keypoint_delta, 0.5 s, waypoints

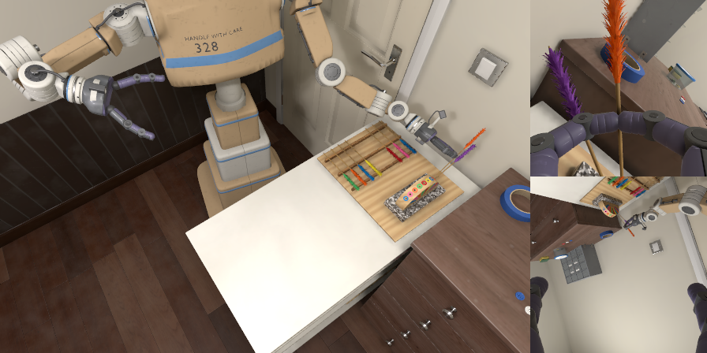R -286 572 575, 93 38 3, 10 -33 94, 126, tips 0 -74 146, 0 74 147. L 576 900 640, 68 16 -71, -47 -65 -60, 0, tips 0 6 130, 0 -6 130. Base. Camera 1062, -3 84 54, 100 4 0

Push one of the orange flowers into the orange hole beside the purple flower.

R500500501500500499500500499i500500500 L494506494500500500500500500t500493496i500510494 B500500500
